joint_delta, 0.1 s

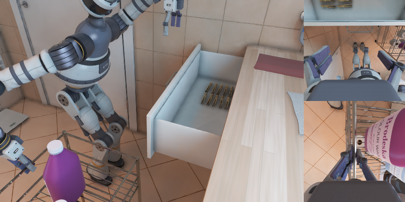R joints 134 141 76 102 -87 -92 -127, 94 -554 24, 19 25 -95, 98 -2 19, 9. L joints 159 24 82 81 -51 -106 60, 393 102 368, 0 0 -100, 0 -100 0, 120. Torso joints 366. Camera 741 -917 739, -32 75 -58, 92 40 0

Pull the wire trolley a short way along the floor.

R478521513493512500479540 L503499501498500498500500 T499
